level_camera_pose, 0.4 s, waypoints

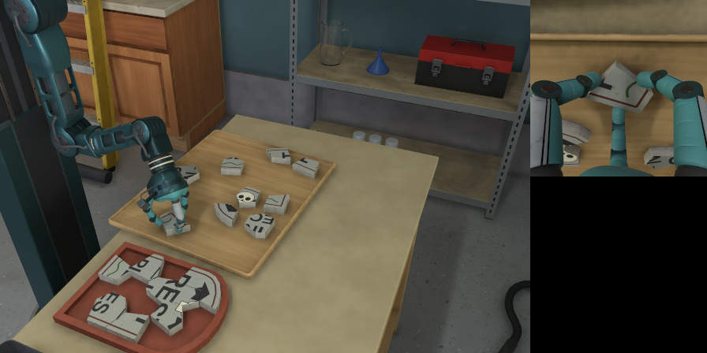R -249 866 1009, 0 100 1, -53 -1 85, 50, tips 0 -33 152, 29 17 152, -29 17 153. Base. Camera 899, -1 59 81, 100 2 0
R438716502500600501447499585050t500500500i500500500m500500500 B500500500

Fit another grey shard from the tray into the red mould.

R437706501500600501465499594035t500511497i486492495m514492495
